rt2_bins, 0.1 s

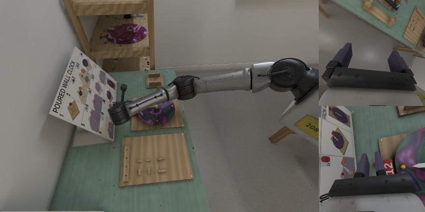R 478 -695 56, -46 -66 -60, -82 57 0, 18. L 467 191 274, 43 -39 -81, -35 -90 25, 94. Base. Camera 659 -209 659, -40 -47 -79, -76 64 1

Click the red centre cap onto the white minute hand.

0 128 128 124 128 128 128 207 128 128 128 128 128 128 0 128 128 128
